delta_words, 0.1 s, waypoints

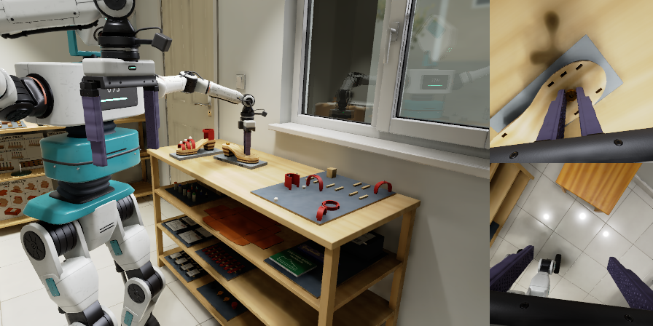R -219 154 609, 0 100 0, -42 0 -91, 128. L 16 409 1610, 0 100 0, 25 0 -97, 18. Base. Camera 472, 0 28 96, 100 -1 0

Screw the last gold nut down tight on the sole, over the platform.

R right 0 L right 1 cw 28 close 18 B499500500
